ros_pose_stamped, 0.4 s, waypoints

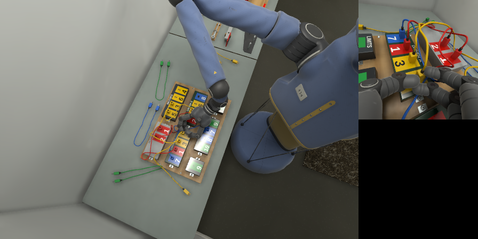R 679 -151 911, 78 15 -61, 32 -93 18, 0, tips 0 -9 155, 15 20 164, -15 0 155. Base. Camera 768 131 2005, -8 -31 -95, -92 39 -5
pose: {position: {x: 0.6789, y: -0.1513, z: 0.9114}, orientation: {x: 0.879, y: 0.186, z: 0.439, w: 0.009}}
gripper: {position: 0.0000}
thumb: {thumb_x: 0.0000, thumb_y: -0.0087, thumb_z: 0.1549}
index: {index_x: 0.0152, index_y: 0.0196, index_z: 0.1641}
middle: {middle_x: -0.0152, middle_y: 0.0001, middle_z: 0.1547}
base: {forward: 0.0000, left: 0.0000, turn_left: 0.000}

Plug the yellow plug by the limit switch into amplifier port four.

pose: {position: {x: 0.6796, y: -0.1509, z: 0.9143}, orientation: {x: 0.879, y: 0.184, z: 0.440, w: 0.007}}
thumb: {thumb_x: 0.0000, thumb_y: 0.0035, thumb_z: 0.1470}
index: {index_x: 0.0152, index_y: -0.0048, index_z: 0.1498}
middle: {middle_x: -0.0152, middle_y: -0.0055, middle_z: 0.1517}
base: {forward: 0.0000, left: 0.0000, turn_left: -0.001}
